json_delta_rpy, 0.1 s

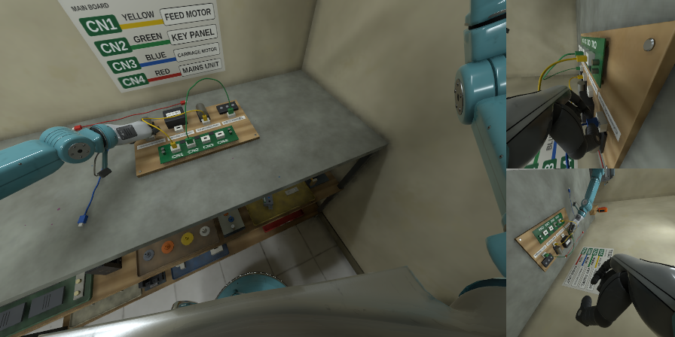R 657 -219 1173, 71 0 -71, 0 100 0, 16, tips 17 25 107, 17 68 108, 7 44 74. L 662 280 833, 73 13 -67, -27 96 -12, 3, tips 15 -34 107, 19 -58 109, 7 -45 63. Base. Camera 180 -11 1250, 56 -8 -83, -15 -99 0

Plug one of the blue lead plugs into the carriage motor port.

{"right": {"grip": 0.16}, "left": {"grip": 0.00}}
